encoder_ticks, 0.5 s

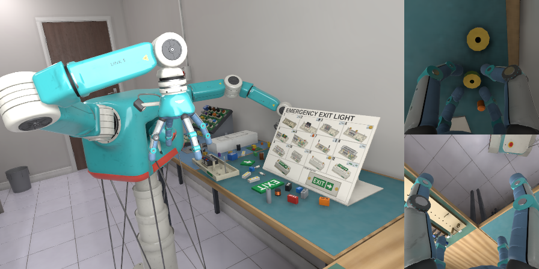R joints 96 95 -69 111 114 -101 -11, 383 -394 311, 0 1 -100, 64 77 1, 126, tips 0 -73 123, 72 0 123, 0 72 123, -72 0 123. L joints 87 58 -117 57 -57 60 85, 561 460 18, -1 0 -100, 19 98 0, 39, tips 0 27 123, 26 0 123, 0 -25 122, -26 0 123. Torso joints 376. Base. Camera 641 -928 486, -35 91 -25, 94 33 -11
3141,3126,1260,3306,3343,900,1928,126,0,-73,123,72,0,123,0,72,123,-72,0,123,3040,2704,716,2697,1404,2727,3011,39,0,27,123,26,0,123,0,-25,122,-26,0,123,376,0,0,2048

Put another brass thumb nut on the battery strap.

3141,3126,1260,3306,3343,900,1928,126,0,-73,123,72,0,123,0,72,123,-72,0,123,3034,2700,717,2694,1402,2720,3012,40,0,26,123,25,0,123,0,-26,123,-25,0,123,376,0,0,2048
